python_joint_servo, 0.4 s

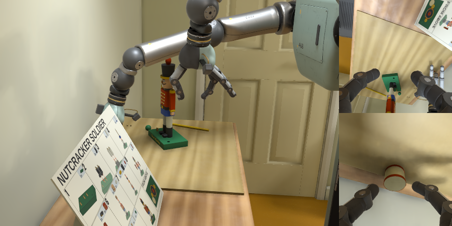R joints 83 -5 -121 22 -52 19 21, 778 -79 52, 29 10 -95, -32 95 0, 48, tips 0 -34 145, 23 101 131, 0 32 147, -23 100 131. L joints 127 44 -117 109 -66 29 -17, 517 176 300, 3 -25 -97, 100 8 1, 45, tips 0 32 145, 23 -102 129, 0 -31 146, -23 -103 129. Torso joints 775. Base. Camera 668 1179 590, -8 -94 -32, -100 8 2
right.servo_j([1.454, -0.084, -2.113, 0.387, -0.911, 0.340, 0.374])
right.gripper.move(0.048)
right.move_thumb(0.000, -0.034, 0.145)
right.move_index(0.023, 0.101, 0.131)
right.move_middle(0.000, 0.032, 0.147)
right.move_ring(-0.023, 0.100, 0.131)
left.servo_j([2.220, 0.764, -2.046, 1.910, -1.151, 0.507, -0.302])
left.gripper.move(0.045)
left.move_thumb(0.000, 0.032, 0.145)
left.move_index(0.023, -0.102, 0.129)
left.move_middle(0.000, -0.031, 0.146)
left.move_ring(-0.023, -0.103, 0.129)
torso.move(0.775)
base.move(0.000, 0.000, 0.000)

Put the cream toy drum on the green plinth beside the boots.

right.servo_j([1.401, -0.139, -2.221, 0.280, -0.851, 0.431, 0.410])
right.gripper.move(0.037)
right.move_thumb(0.000, -0.027, 0.145)
right.move_index(0.023, 0.102, 0.130)
right.move_middle(0.000, 0.025, 0.147)
right.move_ring(-0.023, 0.103, 0.129)
